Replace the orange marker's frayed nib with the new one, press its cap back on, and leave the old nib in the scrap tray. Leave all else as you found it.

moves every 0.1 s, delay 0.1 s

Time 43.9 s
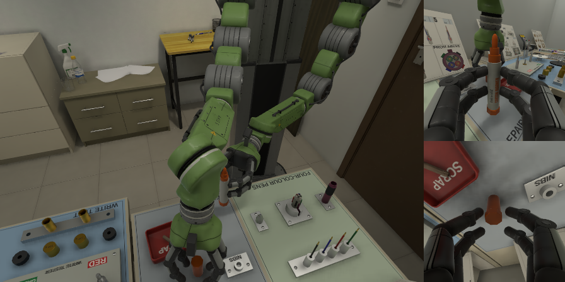C540 R493628300496596473599500485030t519478647i518523646m482523647r482478647e511571393 L510614344451500413413500549014t518514646i518484646m482484646r482515646e598605450

R501499502t500505500i500490500m500494500r500506500
Rt500499500i500501500m500494500r500505500
Rt500512495i500483493m500485493r500516493
R501497501t500524488i500469483m500471483r500529483
R501489501t500529485i500462478m500468479r500533478
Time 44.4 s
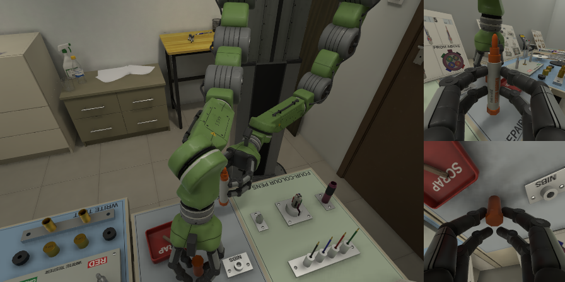C540 R493628300496596473599500484017t519485646i518517646m482506643r482495644e511572393 L510614344451500413413500549014t518514646i518484646m482484646r482515646e598605450

R501479503t500526487i500464480m500475484r500526483
R503467507t500520491i500471486m500481490r500519489
R505459512t500516493i500476489m500487493r500514493
R507456518t500518492i500472487m500483491r500517491
R509456522t500521490i500469485m500480489r500520488e503489510 Le499500499
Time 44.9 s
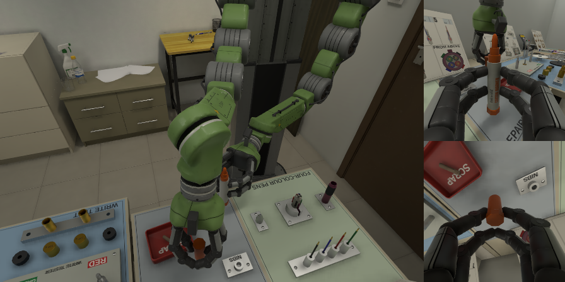C540 R495611304496596472599500485016t519485646i518517646m482506643r482495643e512570396 L510614344451500413413500549014t518514646i518484646m482484646r482515646e598605450

R510456523t500524488i500466482m500477486r500523485
R509456523t500526487i500463480m500474484r500526483
R509456523t500525487i500464480m500475484
R510457525m500475485r500525484
R513461530
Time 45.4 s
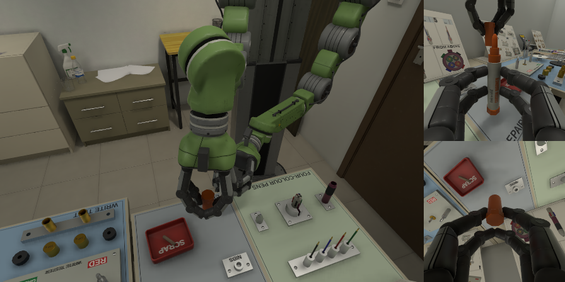C540 R500588316496596472599500484015t519486646i518517646m482505643r482495643e514563402 L510614344451500413413500549014t518514646i518484646m482484646r482515646e598605450

R515468535
R517480540t500524488i500465481m500476486r500524485
R517492542
R514506533
R509516521
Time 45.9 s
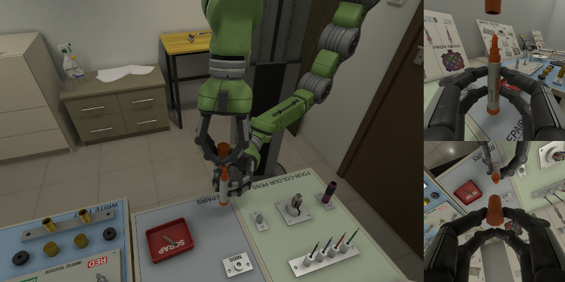C540 R508580335496596471599500484015t519486646i518517646m482505643r482495643e518564416 L510614344451500413413500549014t518514646i518484646m482484646r482515646e598605450

R504520510
R502517503t500521490i500469484m500480488r500521488
R501509501t500514494i500478491m500489494r500512494
R501502502t500511496i500483494m500494497r500507497
hold
